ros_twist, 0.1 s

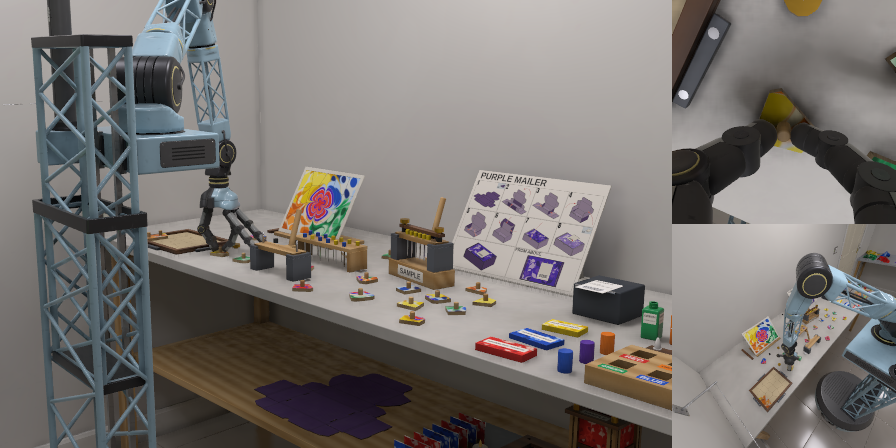R 454 371 33, 0 0 -100, 58 -82 0, 10, tips 0 -18 176, 30 125 157, 0 15 178, -30 121 160. Camera -823 -1824 583, 61 77 -19, 79 -62 0

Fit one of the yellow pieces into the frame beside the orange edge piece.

twist: {linear: {x: 0.000, y: 0.000, z: 0.000}, angular: {x: 0.00, y: 0.00, z: 0.00}}
gripper: {position: 0.000}
thumb: {thumb_x: 0.000, thumb_y: 0.027, thumb_z: -0.018}
index: {index_x: 0.000, index_y: -0.019, index_z: 0.015}
middle: {middle_x: 0.000, middle_y: -0.039, middle_z: -0.025}
ring: {ring_x: 0.000, ring_y: -0.018, ring_z: 0.017}
